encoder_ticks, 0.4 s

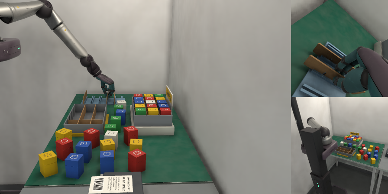R joints -63 84 -34 77 24 2 40, 553 338 46, 0 0 -100, 100 2 0, 0, tips 15 40 124, 23 54 125, 6 53 126, -10 40 63, -21 39 57. Torso joints 877. Base. Camera 667 -1239 520, 7 95 -29, 100 -6 3
1335,3005,1664,2921,2317,2070,2503,0,15,40,124,23,54,125,6,53,126,-10,40,63,-21,39,57,877,0,0,2048

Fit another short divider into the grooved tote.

1300,2910,1621,3028,2333,2111,2522,0,16,50,121,23,50,124,6,46,123,-10,40,59,-21,40,53,877,0,0,2048
